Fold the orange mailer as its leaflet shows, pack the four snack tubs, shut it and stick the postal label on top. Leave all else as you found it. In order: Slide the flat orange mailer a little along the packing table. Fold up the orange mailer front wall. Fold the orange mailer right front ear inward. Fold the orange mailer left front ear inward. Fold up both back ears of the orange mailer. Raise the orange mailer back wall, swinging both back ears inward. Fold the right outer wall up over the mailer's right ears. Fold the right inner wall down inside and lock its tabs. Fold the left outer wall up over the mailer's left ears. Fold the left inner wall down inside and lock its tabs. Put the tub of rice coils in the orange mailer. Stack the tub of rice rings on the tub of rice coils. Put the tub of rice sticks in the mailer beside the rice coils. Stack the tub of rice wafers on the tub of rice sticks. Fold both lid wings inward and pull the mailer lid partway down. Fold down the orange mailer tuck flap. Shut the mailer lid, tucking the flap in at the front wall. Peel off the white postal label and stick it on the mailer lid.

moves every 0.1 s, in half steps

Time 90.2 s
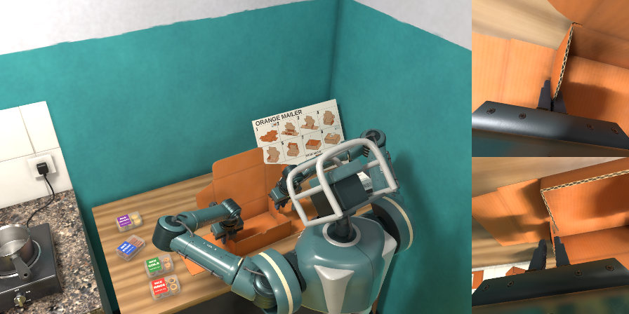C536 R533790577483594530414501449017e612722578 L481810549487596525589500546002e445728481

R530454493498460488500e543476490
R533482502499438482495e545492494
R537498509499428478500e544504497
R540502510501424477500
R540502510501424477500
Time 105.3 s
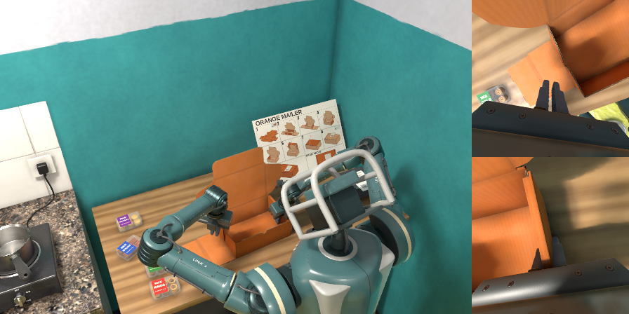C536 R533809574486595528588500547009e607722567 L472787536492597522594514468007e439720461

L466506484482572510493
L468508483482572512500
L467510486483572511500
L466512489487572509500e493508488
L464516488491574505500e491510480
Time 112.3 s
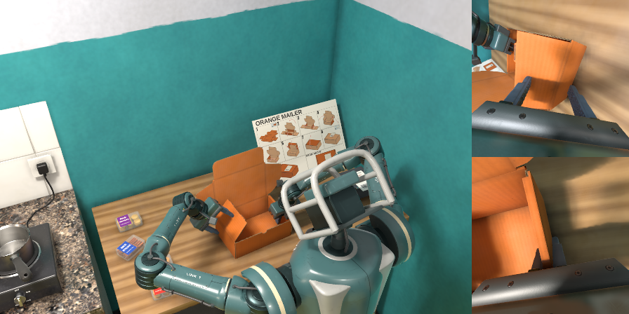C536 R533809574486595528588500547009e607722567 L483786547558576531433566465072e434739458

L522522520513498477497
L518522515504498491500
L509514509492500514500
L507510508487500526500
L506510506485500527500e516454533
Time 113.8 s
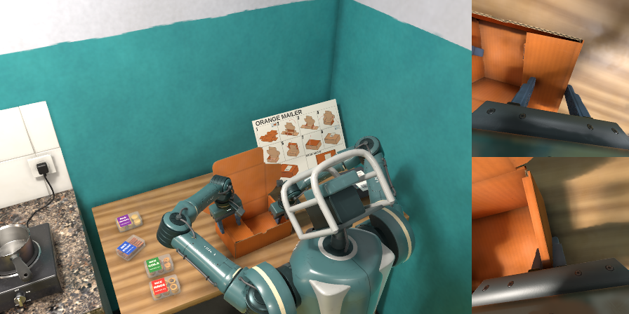C536 R533809574486595528588499547009e606722567 L486795550507600504412508453055e449724481

L499532503495500521500
L501538502508500511493e507494505
L498542501516500509500e495496491
L499540503521500509493
L496538502523500508500
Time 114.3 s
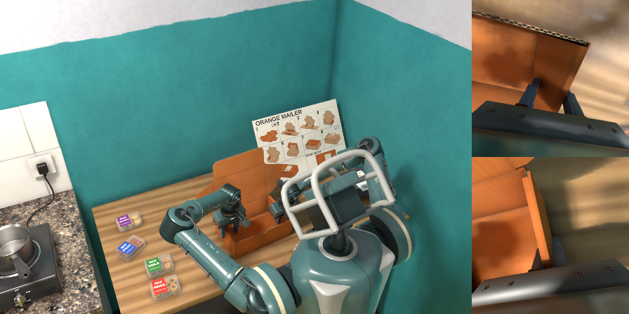C536 R533809574486595528588499547009e606722567 L485802549494599515412501453043e451721482

L498536501523500508493
L497534499519500510500
L500532500514500508490
L497522499506498506490
L497514499503500501490
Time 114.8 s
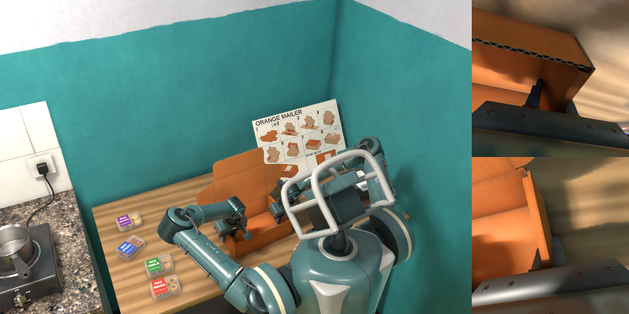C536 R533809574486595528588499547009e607722567 L483806548485595528412500453029e450720481

L494514497501500497490
L491514496500502496490
L490516494497500499490
L490516494496498505490
L491516496494498506490
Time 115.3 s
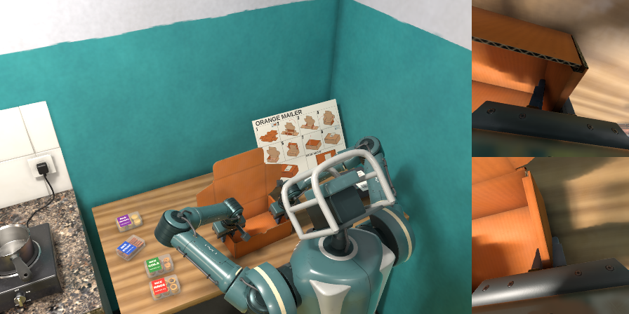C536 R533809574486595528588500547009e607722567 L482806548488595530412503453021e448721478

L491516496494500506490
L494516497496500505490
L494516497495500503491
L496516497495500503492
L497516499496500502494
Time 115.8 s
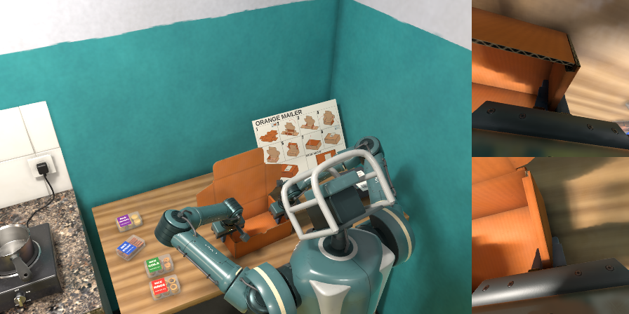C536 R533809574486595528588499547009e606722567 L481806547485595528412500453009e449720479

L501514502497500499495
L501514502497500499495
hold
L501516502499500498504
L500522504
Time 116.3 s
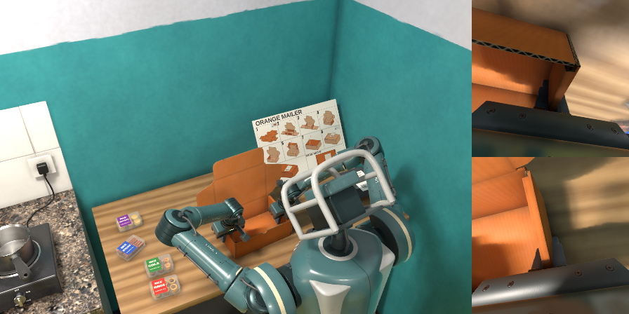C536 R533809574486595528588499547009e606722567 L481806547485595528412500453009e449720479

L498530505
L498540505
L498546505499498498504
L498548505
L499542503
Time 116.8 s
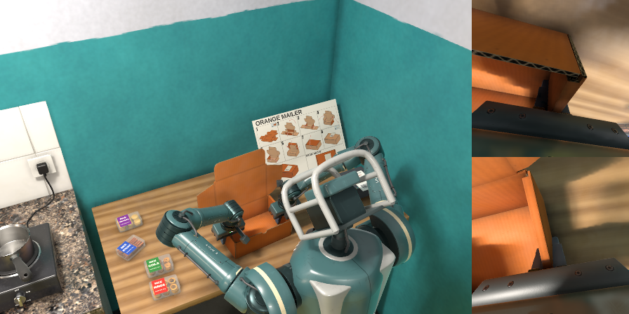C536 R533809574486595528588499547009e606722567 L481809548485595528412499453009e449722480

L499538503
hold
L499538503
hold
hold
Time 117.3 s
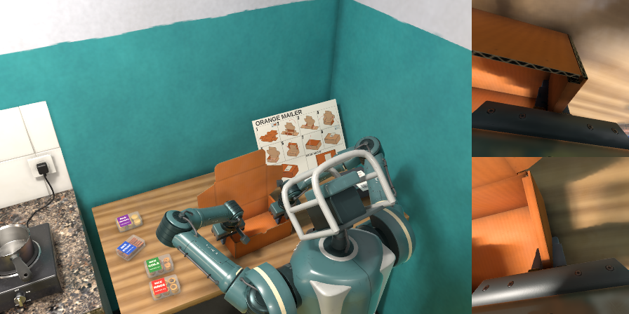C536 R533809574486595528588499547009e606722567 L481809548485595528412500453009e449722480

R502516504500500500510 L499522503499500498510
R504504503502500499514 L499504503499500498514
R509476495502502499500 L503472496e501478490
R510444485501502502506 L508434486501500502507e501456477
R513414477501500502500 L516408475e499446464
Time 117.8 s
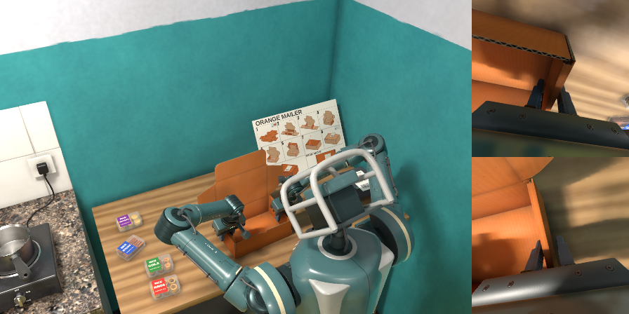C536 R535801572487595528589499546026e609719565 L482800546484595527412499453026e449718477

R515406473500500500509 L511406469502496499509e497450456
R526416481493500495500 L477428462499478494500e486464446
R540430490485500493513 L443456454496456489510
R550444500478498489500 L418478449494442485500
R558454507473498485516 L409490450494438485512
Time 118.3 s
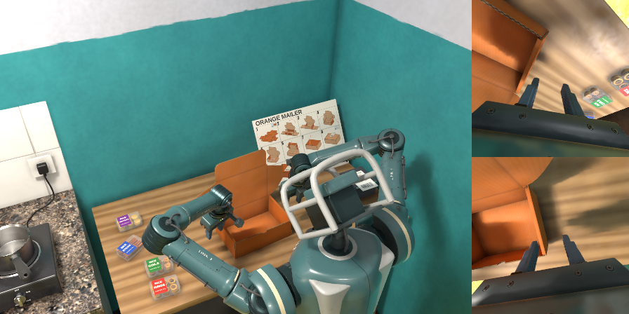C536 R543782569491598518588499547048e621711561 L472786536484596521428504430044e444710462

R561456508473500483500 L402496451494436485500e474510439
R558460507473500485500 L402500453493434483513e477514444
R536476503484500491500 L401506461494434485500e472536454
R513494502494500497500 L399514466494434485512
L399524473494434485500
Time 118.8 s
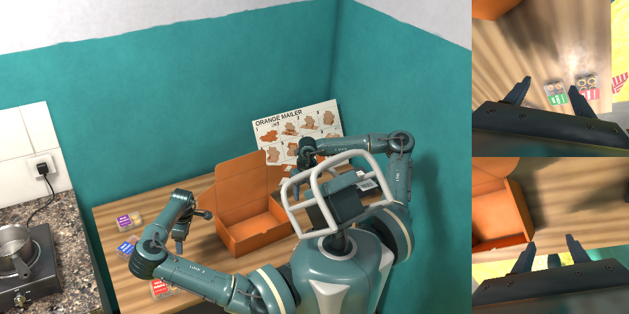C536 R554774570500600500588500547060e628712559 L443787524491599506489505401076e436717448

L401528481494436485511
R500502500 L401530486494438485500e487540500
L408530486495442487500e489540504
L442520490498464492500
L480506497
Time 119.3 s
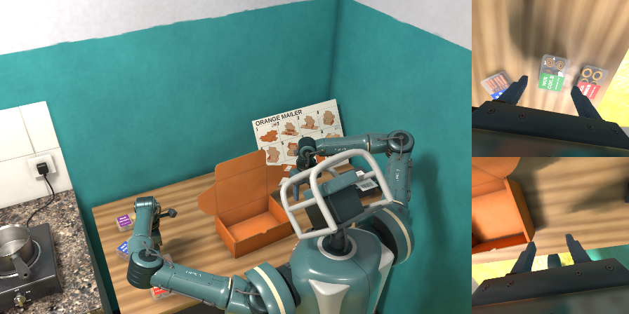C536 R554774570501600500588499547060e628712559 L422793521501600500535499406086e433726448

hold
hold
L505538497499500503497
L508574493
L503582494500498500497
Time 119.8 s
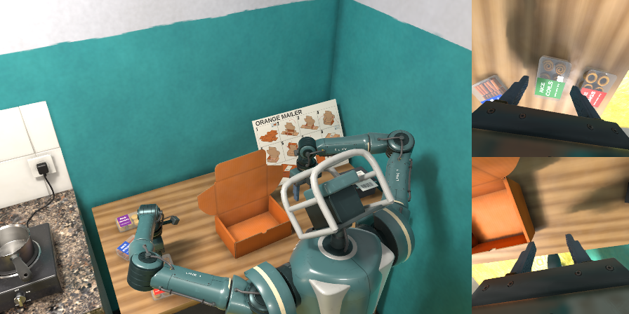C536 R554774570501600500588499547060e628712559 L423803520500600499535500406080e433729448

L501566497
L500538500500500500497
hold
hold
L500500500500500500497
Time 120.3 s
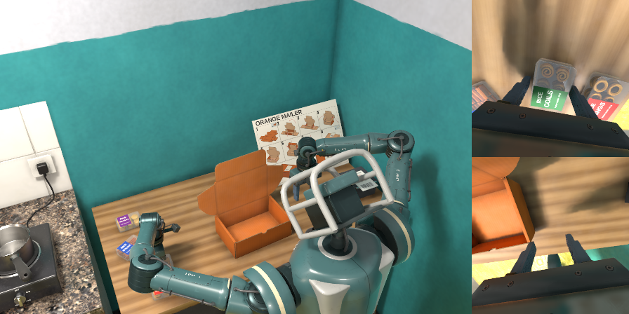C536 R554774570501600500588499547060e628712559 L423810520500600500535500406077e432732449

hold
L500500500500500500497
hold
L500500500500500500497
hold
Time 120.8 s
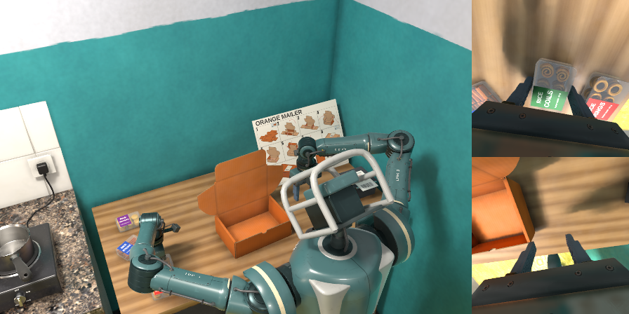C536 R554774570501600500588499547060e628712559 L423810520500600500535500406068e432732449

L500500500500500500497
hold
L500500500500500500497
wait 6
L499500498
hold
hold
hold
L504456503
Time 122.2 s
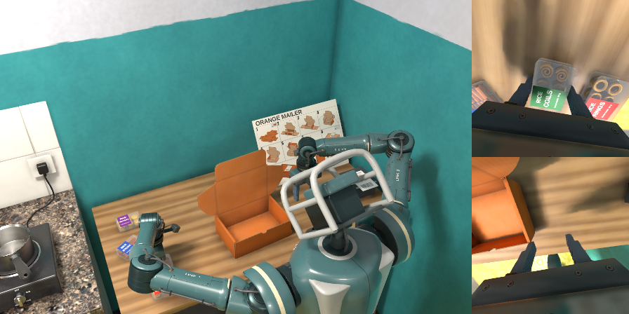C536 R554774570501600500588499547060e628712559 L423810520500600500535500406063e432732449

L511416503500506500500e505464488
L526416506502530499500e506464490
L540448506500556500500e504478495
L548468508500570500500e504488503
L556474510500576500500e504490507
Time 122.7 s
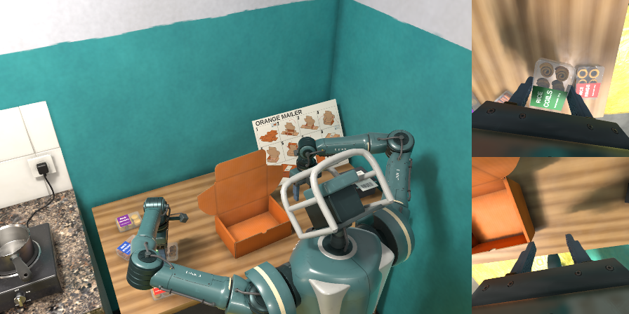C536 R554774570501600500588499547060e628712559 L430793521500600500501500400063e433725447

L559476511500578500500e505490509
L560478513500578500500e505490513
L558480514500576500500e505492518
L558482514500576500500e506492519
L558484518500578500500e508490523
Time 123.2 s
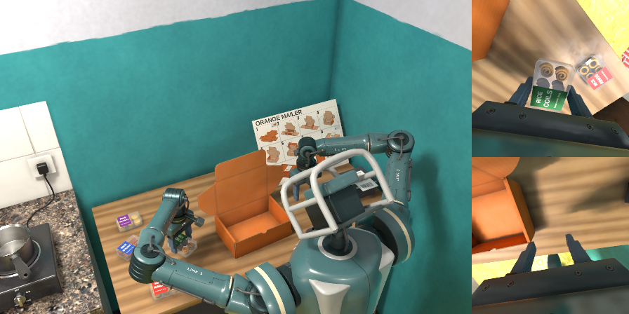C536 R554774570501600500588499547060e628712559 L446788524500600500434500425063e435723451

L560484522500572500500
L573484533500544500500
L586488544500516500500
L593492554
L593494558e539484576
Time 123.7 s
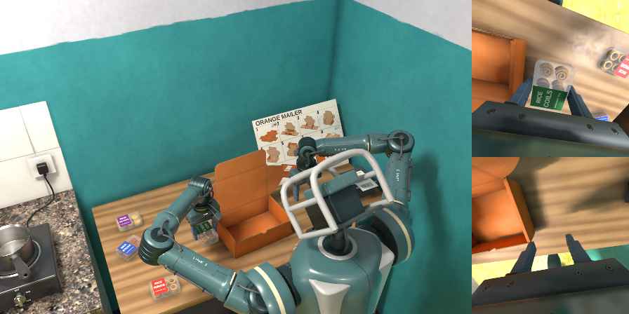C536 R554774570501600500588499547060e628712559 L467784534500600500412500453063e440720464

L590496560e547484577
L588498561e551492577
L590500560e556498577
L586506558e557504571
L569536547e546518559
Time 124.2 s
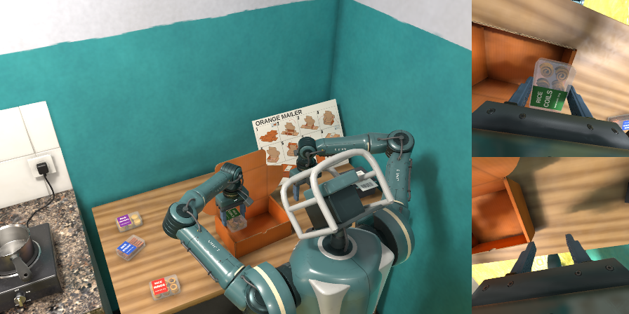C536 R554774570501600500588499547060e628712559 L492784550500600499412499452063e455718485

L542572532e528534544
L518596515e511544528
L505600504e501548518
L499580498e497540511
L499556498500502500509e499528507
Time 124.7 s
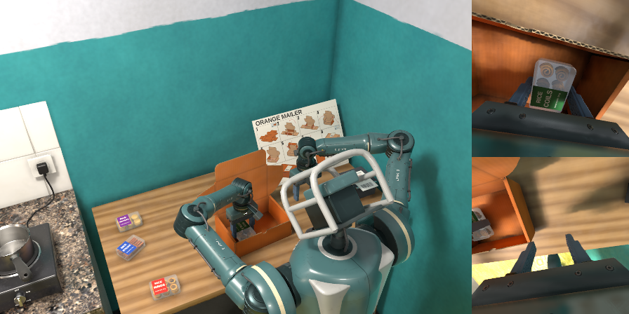C536 R554774570501600500588499547060e628712559 L497807554500600500412500452063e459729493

L500526500
hold
hold
hold
hold
L500456500
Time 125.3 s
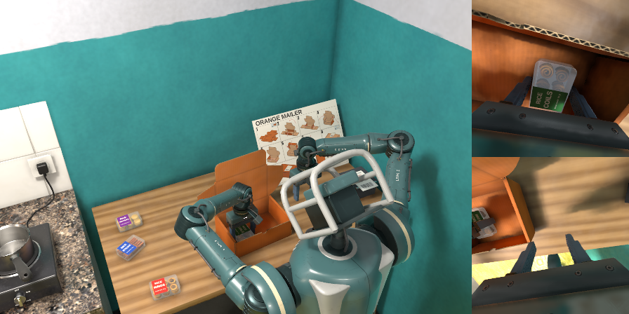C536 R554774570501600500588499547060e628712559 L498810554500600500412500453072e459731494

L500412500
L499394498
L493402492499498498503
L468430474499482498500e479458461
L442460452498466501500
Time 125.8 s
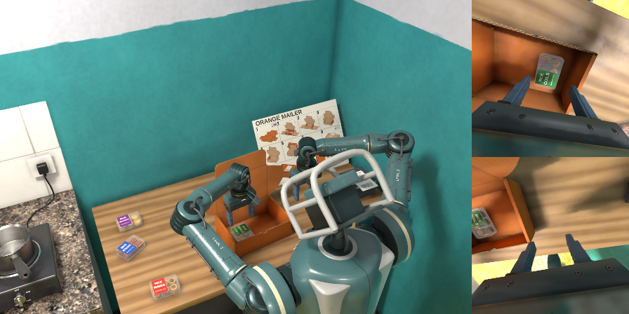C536 R554774570500600500588500547060e628712559 L494786551500600500414500448075e457719487

L427482437498456501500
L421494434500452500500
L420500432500452500500
L421500434500454500504e459494420
L421504434497452499500
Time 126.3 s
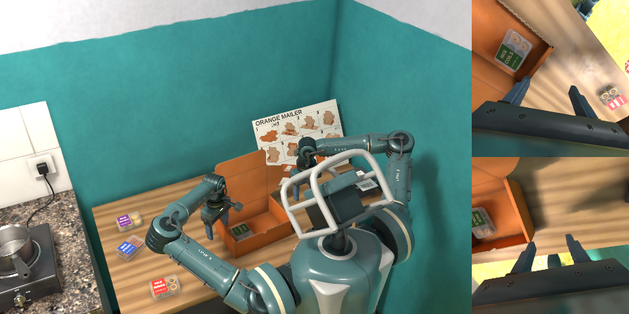C536 R554774570501600500588499547060e628712559 L473784534500600500444500417080e443716466

L422506433497452499500
L422512433498454501500
L421516431500454500503
L423518430500454500500e480516417
L423520430498452501500
